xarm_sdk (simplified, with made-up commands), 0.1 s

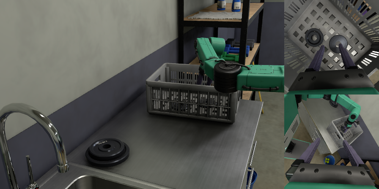R 305 -48 377, 19 73 -66, 92 9 37, 80. L 564 275 109, 35 4 -93, 10 -100 0, 49. Camera -579 1014 625, 87 -33 -37, -37 -93 -5
right.set_servo_cartesian([304.8, -48.0, 376.9, 150.4, -41.0, 116.3])
right.set_gripper_position(850)
left.set_servo_cartesian([563.7, 275.0, 109.0, -179.9, -20.8, 5.4])
left.set_gripper_position(523)

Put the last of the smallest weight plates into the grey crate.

right.set_servo_cartesian([305.2, -48.1, 376.8, 150.4, -41.1, 116.3])
left.set_servo_cartesian([558.9, 273.8, 157.0, -179.8, -20.7, 5.4])
